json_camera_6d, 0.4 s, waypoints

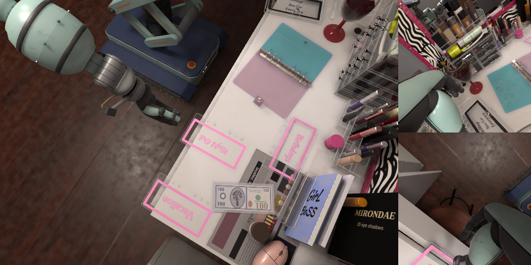R -68 -35 689, 88 41 24, -29 7 95, 28, tips 15 25 124, 21 68 125, 4 68 125, -12 69 122. L 260 -481 612, -1 26 96, -87 -48 12, 96, tips 15 12 123, 21 -106 124, 4 -106 125, -13 -107 122. Camera 665, 1 -26 -96
{"right": {"position": [-0.068, -0.035, 0.689], "rotation": [-0.375, 0.910, -0.177, -0.291, 0.066, 0.954], "gripper": 0.028, "thumb": [0.015, 0.025, 0.124], "index": [0.021, 0.068, 0.125], "middle": [0.004, 0.068, 0.125], "ring": [-0.012, 0.069, 0.122]}, "left": {"position": [0.260, -0.481, 0.612], "rotation": [-0.494, 0.838, -0.231, -0.869, -0.479, 0.123], "gripper": 0.096, "thumb": [0.015, 0.012, 0.123], "index": [0.021, -0.106, 0.124], "middle": [0.004, -0.106, 0.125], "ring": [-0.013, -0.107, 0.122]}}

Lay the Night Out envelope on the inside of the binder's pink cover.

{"right": {"position": [-0.068, -0.033, 0.691], "rotation": [-0.366, 0.913, -0.181, -0.368, 0.037, 0.929], "gripper": 0.027, "thumb": [0.015, 0.025, 0.124], "index": [0.021, 0.068, 0.126], "middle": [0.004, 0.068, 0.125], "ring": [-0.012, 0.068, 0.122]}, "left": {"position": [0.259, -0.481, 0.612], "rotation": [-0.494, 0.838, -0.231, -0.869, -0.479, 0.124], "gripper": 0.096, "thumb": [0.015, 0.012, 0.123], "index": [0.021, -0.106, 0.124], "middle": [0.004, -0.106, 0.125], "ring": [-0.013, -0.107, 0.122]}}
